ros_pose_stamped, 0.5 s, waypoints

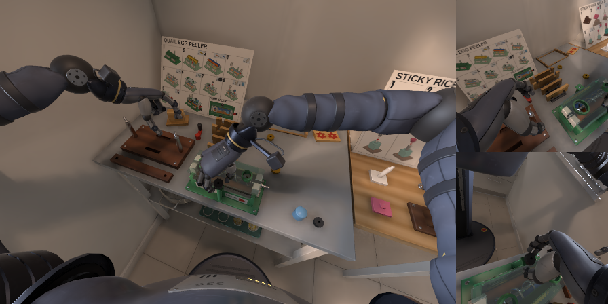R 341 56 117, 1 0 -100, -52 86 0, 33, tips 15 22 125, 24 71 125, 6 71 125, -10 40 66, -21 39 59. L 484 227 193, -17 -39 -91, -91 42 0, 64, tips 15 -7 124, 24 -86 125, 7 -86 126, -10 -40 66, -22 -39 59. Base. Head 6 52. Camera 125 7 543, 61 7 -79, 11 -99 0
right_pose: {position: {x: 0.3408, y: 0.0560, z: 0.1173}, orientation: {x: -0.267, y: 0.964, z: -0.001, w: 0.003}}
right_gripper: {position: 0.0333}
right_thumb: {thumb_x: 0.0152, thumb_y: 0.0225, thumb_z: 0.1246}
right_index: {index_x: 0.0241, index_y: 0.0707, index_z: 0.1255}
right_middle: {middle_x: 0.0061, middle_y: 0.0707, middle_z: 0.1253}
right_ring: {ring_x: -0.0097, ring_y: 0.0400, ring_z: 0.0658}
right_little: {little_x: -0.0211, little_y: 0.0395, little_z: 0.0594}
left_pose: {position: {x: 0.4835, y: 0.2271, z: 0.1935}, orientation: {x: 0.527, y: -0.822, z: 0.119, w: 0.181}}
left_gripper: {position: 0.0643}
left_thumb: {thumb_x: 0.0153, thumb_y: -0.0069, thumb_z: 0.1245}
left_index: {index_x: 0.0235, index_y: -0.0862, index_z: 0.1254}
left_middle: {middle_x: 0.0065, middle_y: -0.0864, middle_z: 0.1255}
left_ring: {ring_x: -0.0098, ring_y: -0.0403, ring_z: 0.0657}
left_little: {little_x: -0.0217, little_y: -0.0391, little_z: 0.0593}
base: {forward: 0.0000, left: 0.0000, turn_left: 0.000}
head: {pan: 0.109, tilt: 0.913}

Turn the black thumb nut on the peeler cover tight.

right_pose: {position: {x: 0.3404, y: 0.0577, z: 0.1167}, orientation: {x: -0.717, y: 0.697, z: 0.000, w: 0.000}}
right_gripper: {position: 0.0331}
right_thumb: {thumb_x: 0.0151, thumb_y: 0.0225, thumb_z: 0.1245}
right_middle: {middle_x: 0.0060, middle_y: 0.0702, middle_z: 0.1252}
right_ring: {ring_x: -0.0098, ring_y: 0.0407, ring_z: 0.0652}
right_little: {little_x: -0.0213, little_y: 0.0395, little_z: 0.0589}
left_pose: {position: {x: 0.4835, y: 0.2283, z: 0.1928}, orientation: {x: 0.527, y: -0.822, z: 0.119, w: 0.182}}
left_gripper: {position: 0.0646}
left_thumb: {thumb_x: 0.0145, thumb_y: -0.0071, thumb_z: 0.1245}
left_index: {index_x: 0.0235, index_y: -0.0864, index_z: 0.1257}
left_middle: {middle_x: 0.0066, middle_y: -0.0869, middle_z: 0.1256}
left_ring: {ring_x: -0.0099, ring_y: -0.0411, ring_z: 0.0650}
left_little: {little_x: -0.0213, little_y: -0.0395, little_z: 0.0590}
